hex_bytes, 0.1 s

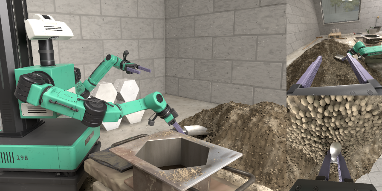R 180 431 1129, 60 78 20, -10 -17 98, 17. L 0 160 1418, 72 17 -68, -69 0 -73, 80. Camera 633, -1 21 98, 100 3 0

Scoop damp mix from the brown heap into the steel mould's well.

7FF8088057EF7F87EEFFF800801801800800800000
